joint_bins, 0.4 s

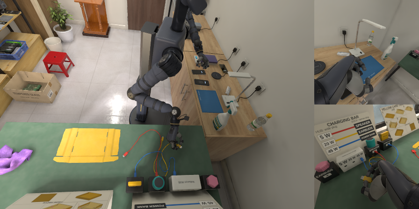R joints -39 7 25 132 -32 -71 131, 262 -523 67, 66 -38 -65, -50 -86 0, 4, tips 18 33 107, 18 59 108, 6 45 62, -10 43 56, -22 42 50. L joints 58 94 -99 139 -138 4 -101, 327 180 160, -9 -76 -64, -99 11 0, 13, tips 18 -27 106, 17 -67 108, 6 -44 74, -10 -40 66, -21 -39 60. Torso joints 775. Base. Camera 86 -864 917, -3 59 -81, 96 23 13

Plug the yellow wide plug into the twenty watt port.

177 132 122 109 108 60 130 0 129 135 123 130 122 123 128 128 128 128 128 128 128 128 128 130 128 125 128 125 128 130 35 128 128 128 128 128 128 128 128 128 128 128 128 128 128 128 129 128 128 128
